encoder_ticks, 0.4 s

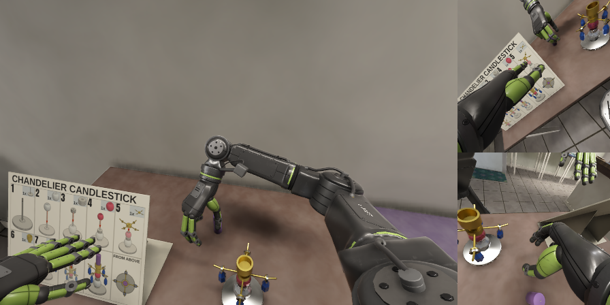R joints 53 47 -51 88 106 -93 -54, 411 -211 120, -31 -2 -95, -7 100 0, 51, tips 15 14 124, 24 80 126, 7 80 125, -10 40 66, -22 39 59. L joints 121 51 -125 129 -98 35 -154, 392 104 208, 1 -1 -100, -58 82 -1, 47, tips 69 -88 87, 34 -144 96, 6 -155 100, -23 -148 93, -49 -123 83. Torso joints 459. Base. Camera 95 -52 625, 66 -48 -58, -59 -81 0
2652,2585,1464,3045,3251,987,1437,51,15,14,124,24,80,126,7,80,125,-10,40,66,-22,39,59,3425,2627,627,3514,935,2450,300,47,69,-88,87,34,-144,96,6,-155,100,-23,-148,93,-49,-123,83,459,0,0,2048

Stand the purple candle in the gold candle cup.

2619,2667,1522,3073,3209,1100,1414,41,15,19,124,24,74,126,7,74,125,-10,41,66,-22,39,59,3424,2627,627,3513,935,2450,300,47,69,-88,87,34,-146,94,6,-157,97,-23,-148,93,-49,-123,82,459,0,0,2048
